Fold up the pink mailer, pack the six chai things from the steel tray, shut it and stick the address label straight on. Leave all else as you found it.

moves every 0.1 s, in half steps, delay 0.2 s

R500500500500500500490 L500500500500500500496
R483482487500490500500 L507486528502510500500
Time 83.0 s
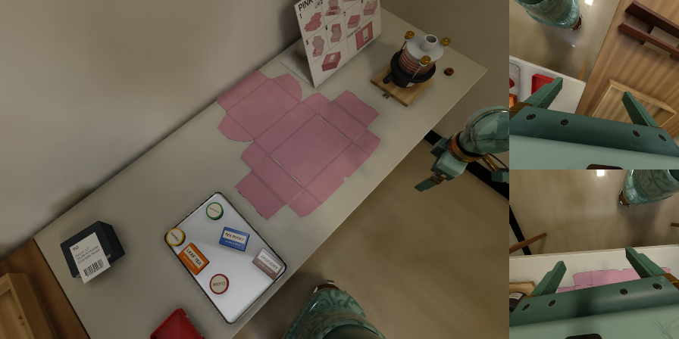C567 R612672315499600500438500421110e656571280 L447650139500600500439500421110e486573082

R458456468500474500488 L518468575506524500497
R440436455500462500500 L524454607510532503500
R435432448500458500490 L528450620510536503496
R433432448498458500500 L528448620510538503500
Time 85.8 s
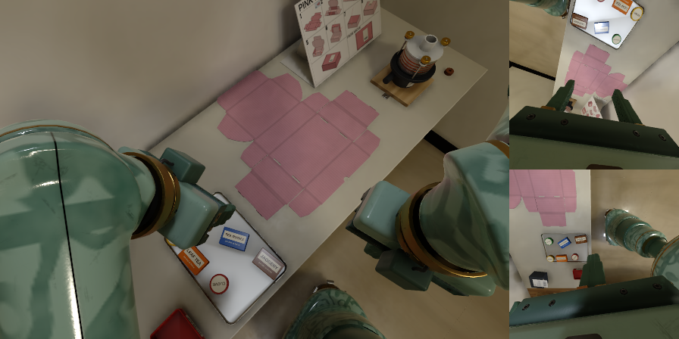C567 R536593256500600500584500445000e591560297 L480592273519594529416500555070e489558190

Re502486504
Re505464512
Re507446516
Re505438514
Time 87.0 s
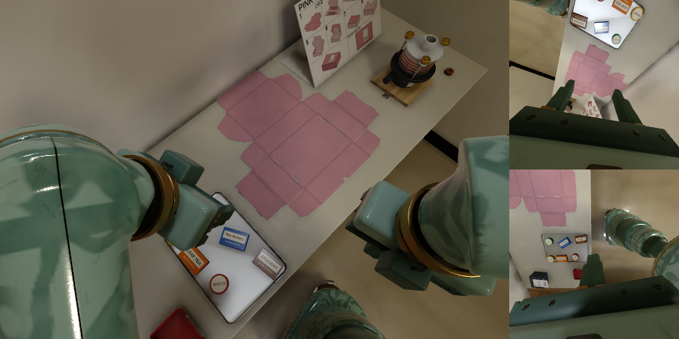C567 R536594256500600500583500445000e592536301 L480592273519594529416500555070e489558190

hold
B502495497
B506485492
L502500504 B511474486
B515465481
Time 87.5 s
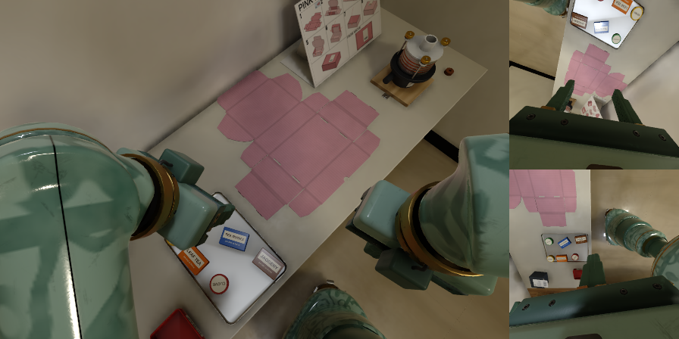C567 R536593256500600500583500445000e592536302 L480592273519594529416500555070e489558191

B519456476
B521450473
B523446471
B523444470
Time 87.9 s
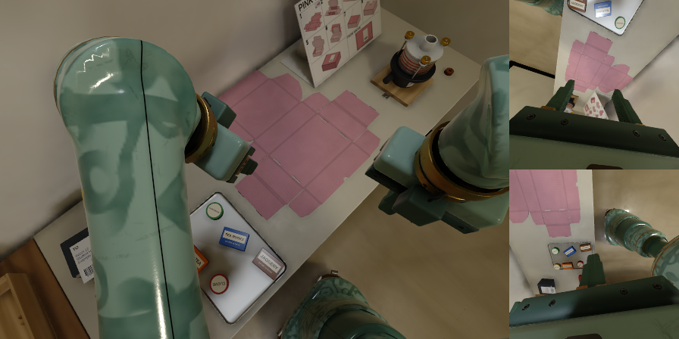C567 R545594273500600500580500440000e603536316 L490592293520594528419500559070e494558210

B523443469
B523444470
B521450473
B518456476
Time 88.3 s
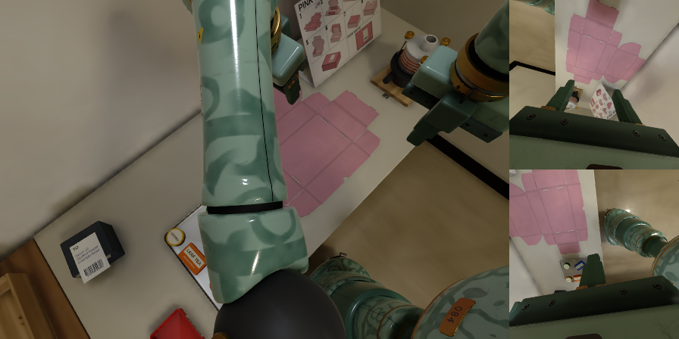C567 R560593300500600500575500434000e623536337 L508592325523594526425500566070e505558241

B515464480
B511474486
B507484491
hold
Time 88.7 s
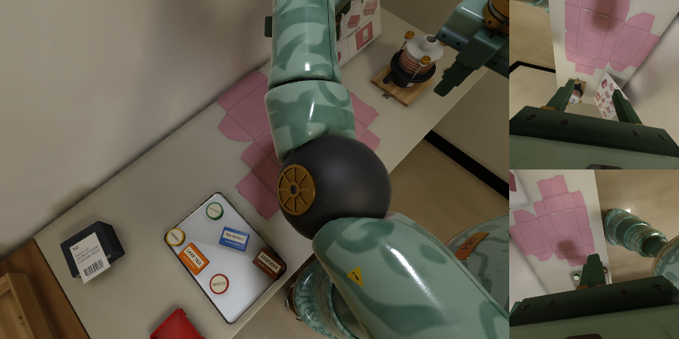C567 R576594321500600500570500428000e640536353 L525592349524594524430500571070e515558265

hold
hold
hold
hold
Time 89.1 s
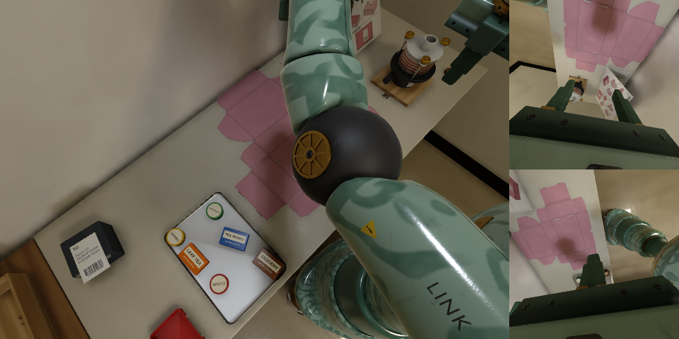C567 R579594325500600500569500427000e644536356 L529592354525594524431500572070e518558271

hold
R500502498 L500502498
R498508496e500504500 L498508496e500510500
R500516498e500510500 L498516498e500520500
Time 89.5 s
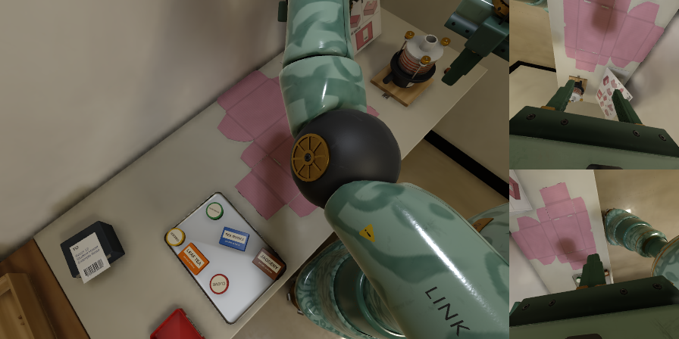C567 R579594325500600500569500427000e644536356 L529592354525594524431500572070e518558271

R502526500e500520500 L502526500e500528502
R502532502e500526502 L502532502e500536502
R500538500e498534502 L500538500e498542502
R500546498e498540502 L500546498e498548500
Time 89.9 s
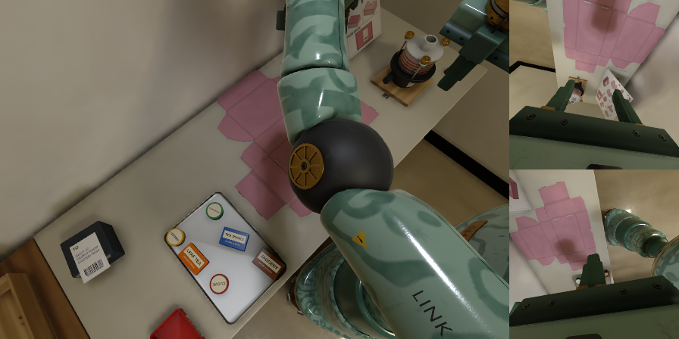C567 R579597324500600500569500427000e644538356 L528596354525594524431500572070e518562271

R498550498e498542502 L498550498e498550500
R500546500e498540502 L500548500e498548500
R500544500e498540502 L500546500e496548502
R500542500e498540504 L502542500e496548502
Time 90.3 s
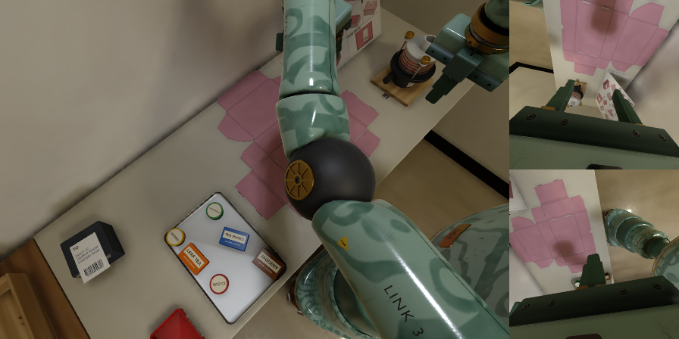C567 R579607324500600500569500427000e643546356 L528605354525594524431500572070e518572271

R500546498e498544504 L500544498e496550502
R500542498e498540504 L500540498e496546502
R502540498e498538504 L500540498e496544502
R500536500e498536504 L500538500e496542502
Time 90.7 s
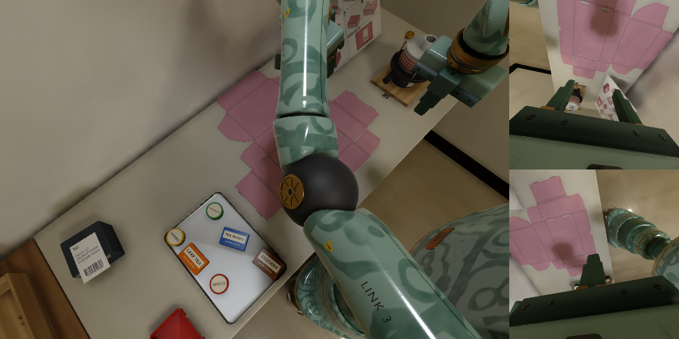C567 R579616324500600500569500427000e643555357 L528615354525594524431500572070e517582271

R500536500e498536504 L500538500e496542502
R500538500e498536504 L500538500e494544502
R500540500e498538504 L500540498e494546504
R500540498e498538506 L500538498e494544502
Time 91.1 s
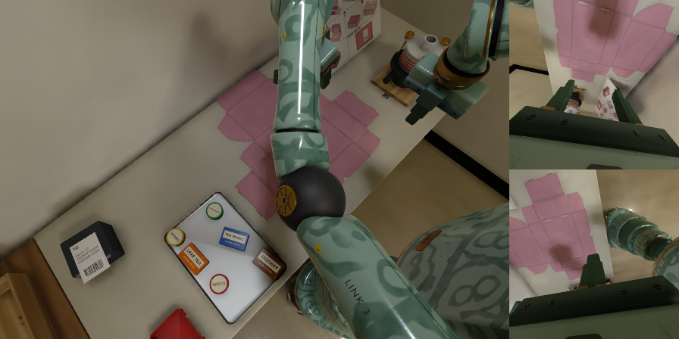C567 R579624324500600500569500427000e642562358 L528623354525594524431500572070e516591271

R500536498e498536504 L500536498e494542502
R500532498e498532504 L500532500e494538504
R500534498e498534506 L500536500e492542504
R500542500e498540506 L500542500e492546504
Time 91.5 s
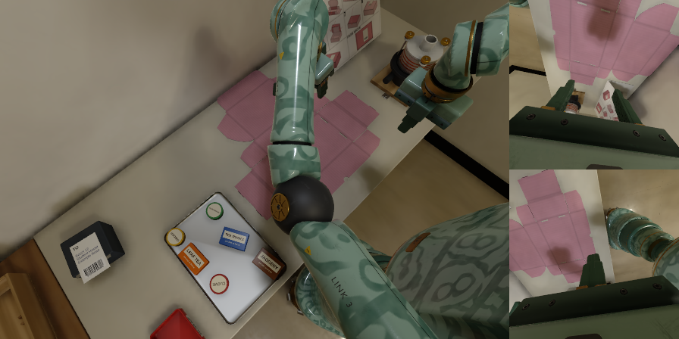C567 R579633324500600500569500427000e642570359 L528631354525594524431500572070e515600271

R500540500e498538506 L500540500e492546504
R502542500e496540506 L502542498e492546504
R502536498e496536506 L502536498e490544503
R500540498e496540508 L500540498e490546503
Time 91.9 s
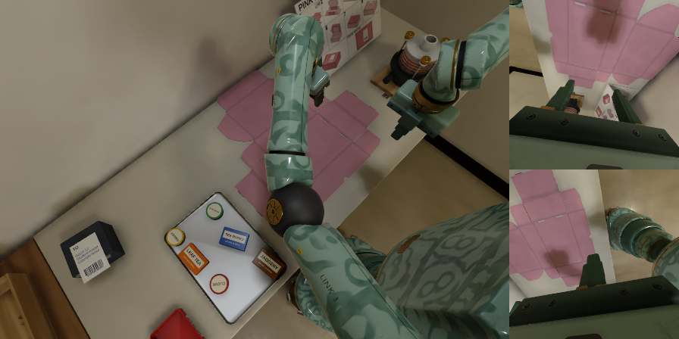C567 R578641325500600500569500427000e641578360 L528640354525594524431500572070e513610272

R500538500e496538508 L500538500e490544503
R500540500e496538508 L500540500e490544503
R500536500e496536508 L500534500e490542505
R500538498e494538508 L500538498e488544505
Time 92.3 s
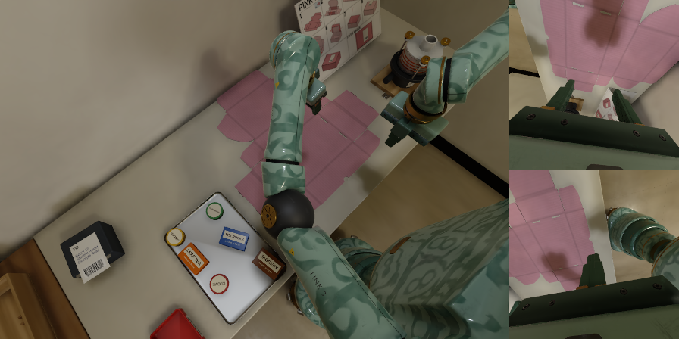C567 R579649324500600500569500427000e640586361 L528648354525594524431500572070e511619272

R500538498e496538508 L500540498e488544503
R500536500e496536508 L500538498e488542503
R502534500e496534508 L500534500e488540505
R502538498e493536510 L500536500e486542505
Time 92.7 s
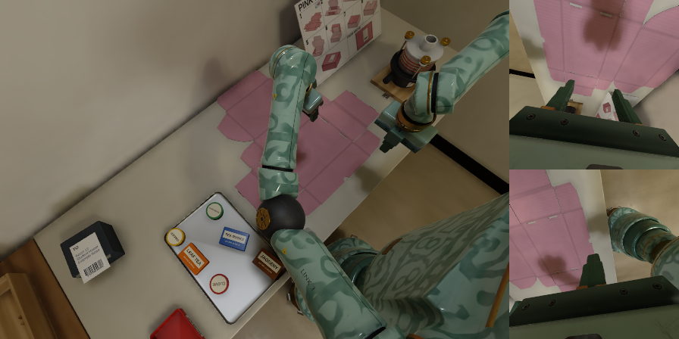C567 R578657324500600500569500427000e639594363 L528656354525594524431500572070e508629273

R500540498e493538510 L500540500e484544505
R500542500e491540510 L502542498e482546503
R500538500e493536510 L502538498e482542505
R500536498e491534510 L500534498e480538505
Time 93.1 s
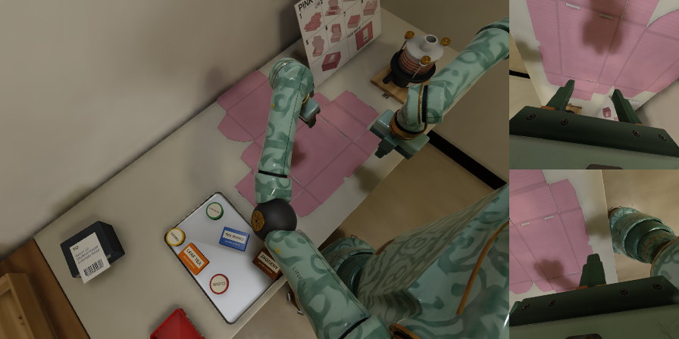C567 R579666324500600500569500427000e638602365 L528665354525594524431500572070e505638274

R500530498e491530510 L500530498e478534507
R500524498e493524510 L500522498e480528507
R502516498 L500514498e482514503
Le488500501
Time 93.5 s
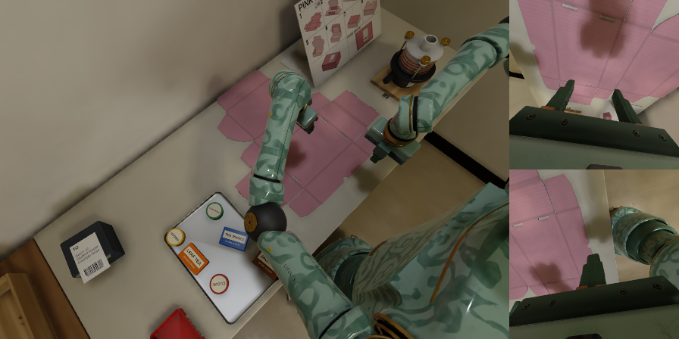C567 R579673324500600500569500427000e636609367 L528672354525594524431500572070e501646275

hold
L502500498
hold
hold
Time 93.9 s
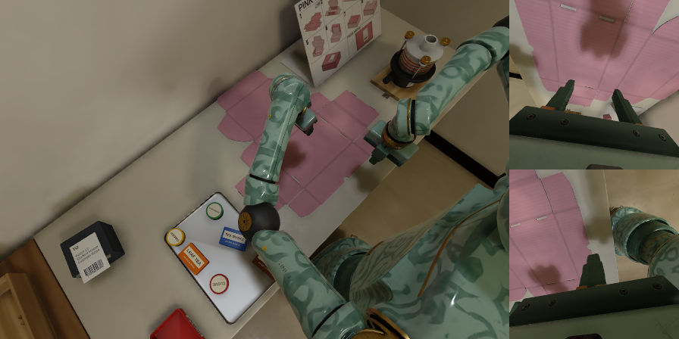C567 R579675324500600500569500427000e636611368 L528674354525594524431500572070e498647275

R500508500 L502508500
R502550500 L504550502
R506596502 L508598502
R508620504 L510622503
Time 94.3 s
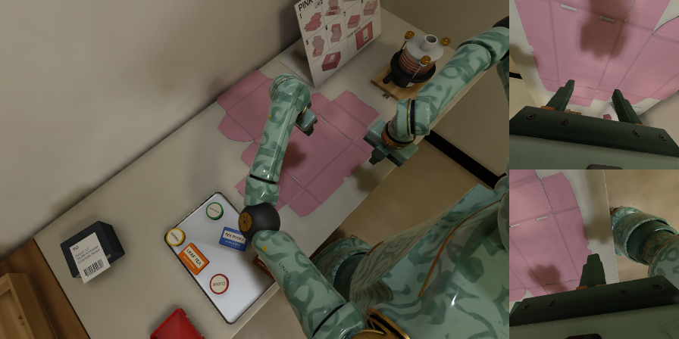C567 R579676324500600500569500427000e636611368 L528674354525594524431500572070e499648275

R508614502 L510616503500502500500
R506574500 L508574500
L502528500
R500502498
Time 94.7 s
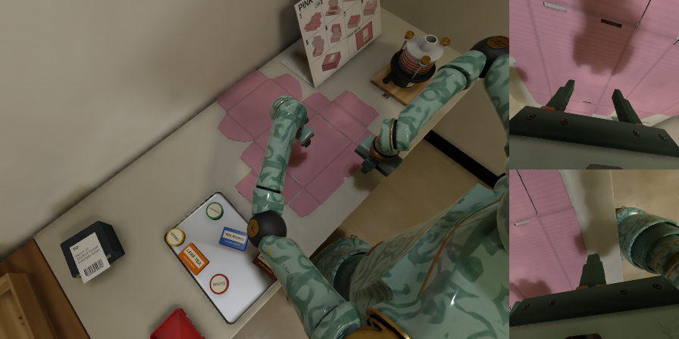C567 R580698325501600500569499427000e636627368 L530697354525594523431500573070e503659272

hold
hold
hold
hold
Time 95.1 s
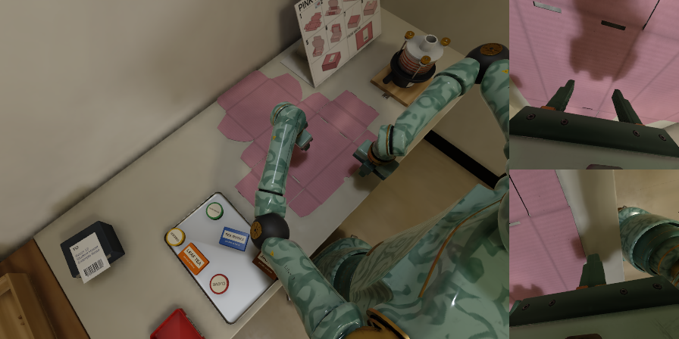C567 R580701325500600500569500427000e636630368 L530700355525594523432500573070e504660272

L500528498
L500556498
L502552498
L502530498
L500518500
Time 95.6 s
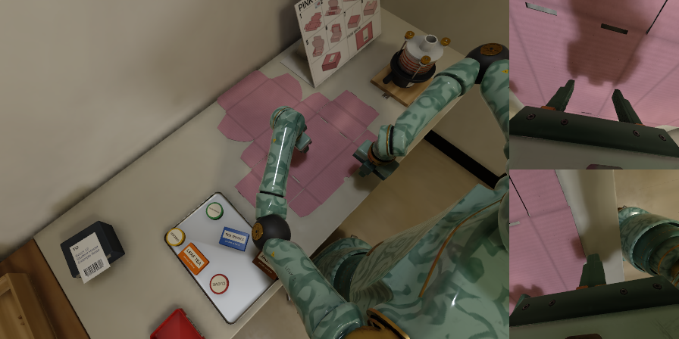C567 R580701325500600500569500427000e636630368 L530706354525594523432500573070e506663271

L496516496
L481514481
L466514466
L468514468
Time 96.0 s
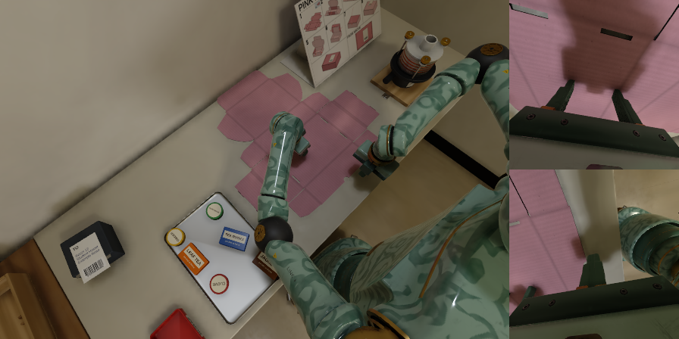C567 R580701325500600500569500427000e636630368 L530710354526594524432500573070e507664270

hold
L494514496
hold
hold
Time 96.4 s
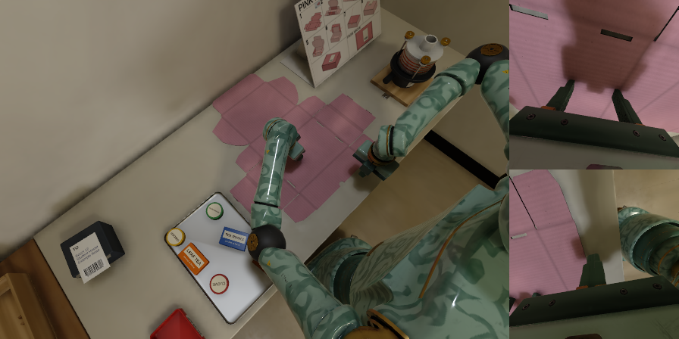C567 R580701325500600500569500427000e636630368 L526710350526593524432500573070e502666266

hold
hold
R498514504500502500500 L498514498
R498530506 L500514498
R498538508
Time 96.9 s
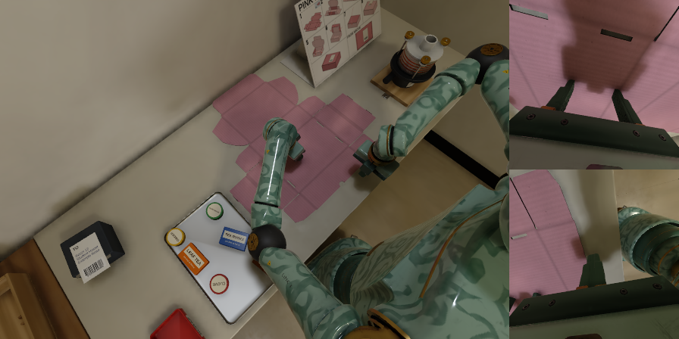C567 R580701325500600500569500427000e636630368 L526710350526594524432500573070e502666266

R498538508
R498532504
R498526504
R491514510
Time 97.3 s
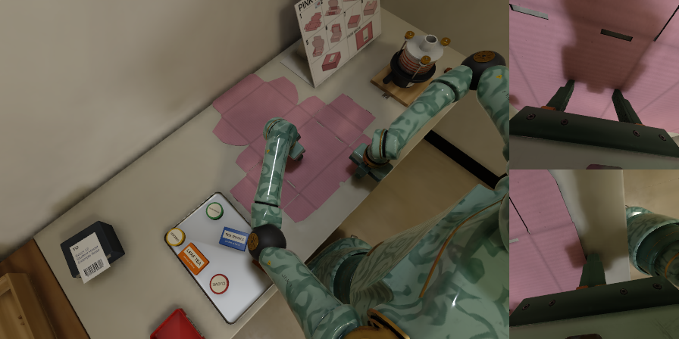C567 R579709326500600500568500427000e636634367 L526710350526594524432500573070e502666266

R485508515
R485506517
hold
R494502508
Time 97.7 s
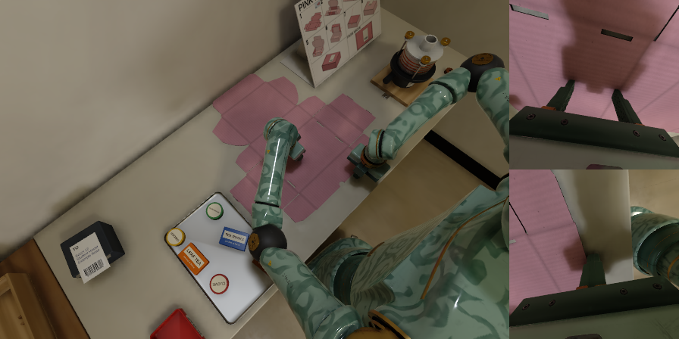C567 R579711327501600499568499427000e636636367 L526710350525594524432500573069e503666266

R494500508
R492494508
R492488508
R492476508
R489466509
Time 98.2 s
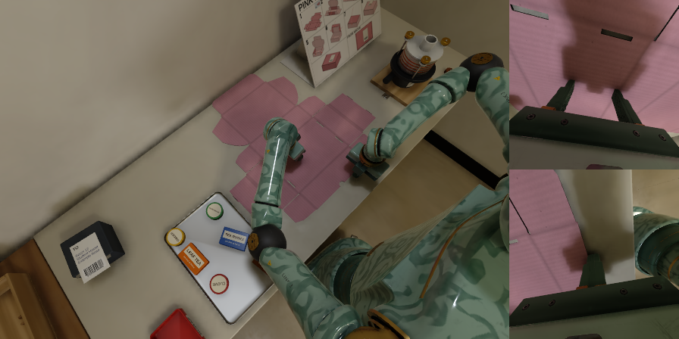C567 R578710328501600499568499427000e636635367 L526710350525594524432500573070e503666266

R485462513
R483462515
R481462517
R481466517
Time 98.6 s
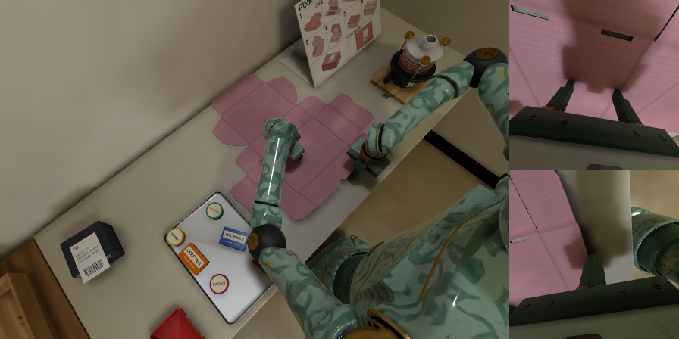C567 R577705329501600499568499427000e635632368 L526710350525594524432500573070e502666266

R492474506
R507488490
R517516481
R519542479
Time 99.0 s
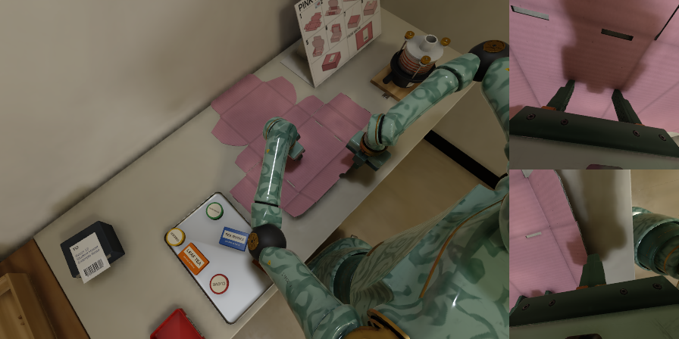C567 R575699331501600500568499427000e635627368 L526710350525594524432500573069e502666266

R515558485
R508558492
R496536504
R487510513
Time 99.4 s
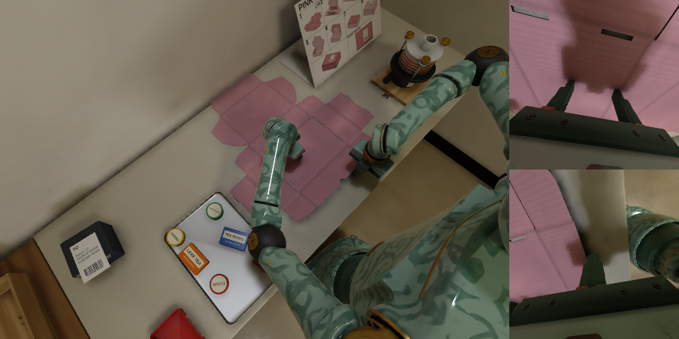C567 R579706327500600500568500427000e636632367 L526710350525594524432500573069e502666266

R487480515508500506500
R489460513513500513500
R483452519519500519500
R477456525519500519500
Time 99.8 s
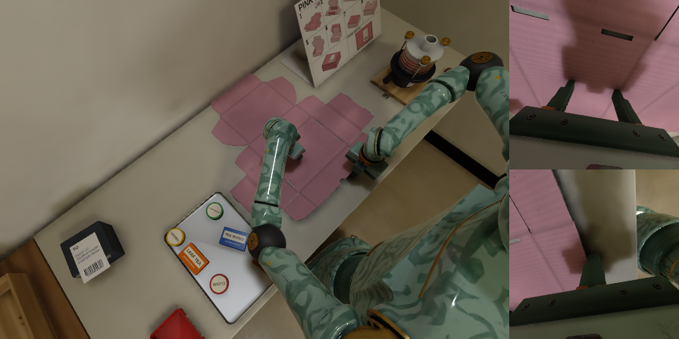C567 R577709329499600502568502427000e636635367 L526710350525594524432500573069e502666266

R470462532515500513500
R466470536508500508500
R462480542504500504500
R460490544
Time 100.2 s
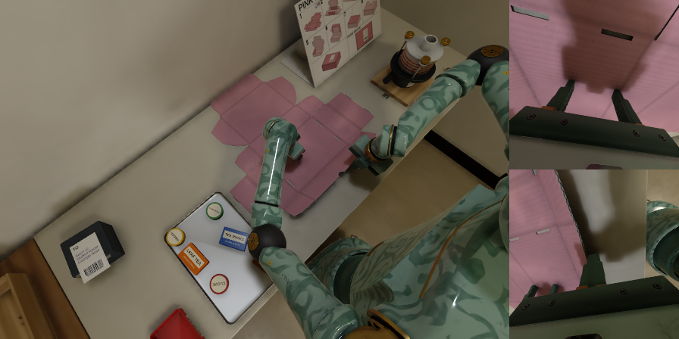C567 R573700333488598514567518428000e637630368 L526710350525594524432500573069e503666266

R460500544
R462506540
R466516538
R468526536
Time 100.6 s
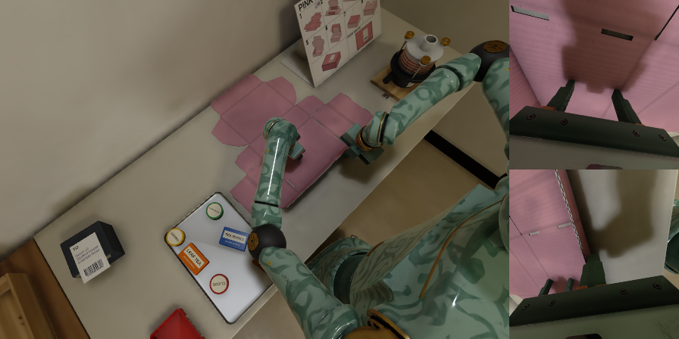C567 R566697341486598515567520429000e635628368 L526710350525594524432500573069e502666266

R470534534
R477532527
R496492506
R517448485498500498500
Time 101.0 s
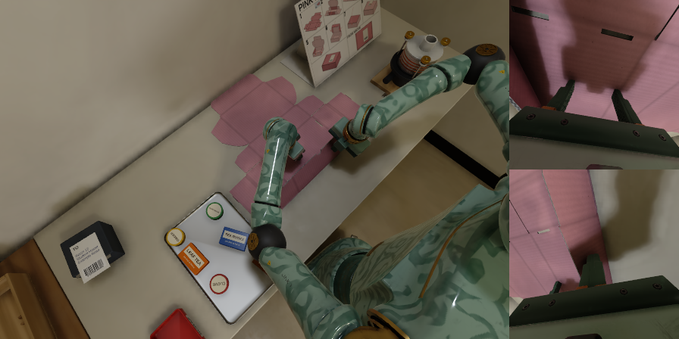C567 R559701348486598515567521429000e632631368 L526710350525594524432500573069e503666266

R530426470494500494500
R540428456489502487500
R553446445481502481500
R557462439477500479500
